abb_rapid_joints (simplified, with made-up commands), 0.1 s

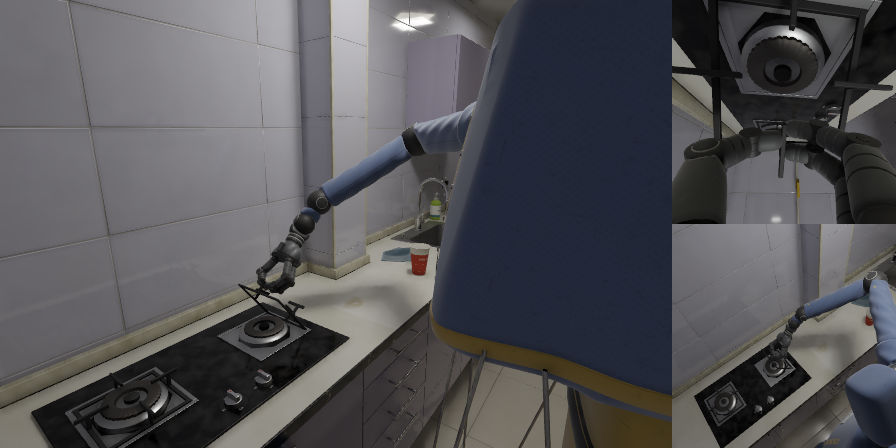R joints 86 57 -117 101 -22 23 -33, 753 -206 151, 10 75 -66, -99 15 3, 0, tips 0 -12 158, 15 10 160, -15 10 159. Torso joints 906. Base. Camera 72 656 637, 43 -87 -25, -90 -44 -1
MoveAbsJ [86.1,56.8,-116.8,100.6,-21.9,23.2,-32.5], v10, fine, tool0;
g_MoveTo 0.0;
Set_thumb [0.0,-12.3,158.0];
Set_index [15.2,10.3,159.6];
Set_middle [-15.2,9.7,159.4];
Set_torso [905.8];
Set_base [0.0,0.0,0.0];

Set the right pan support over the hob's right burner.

MoveAbsJ [87.9,53.9,-117.8,100.9,-26.0,19.0,-30.7], v150, fine, tool0;
Set_thumb [0.0,2.0,149.6];
Set_index [15.2,-2.5,151.5];
Set_middle [-15.2,-2.1,152.7];
Set_torso [904.9];
Set_base [0.0,-0.1,0.0];
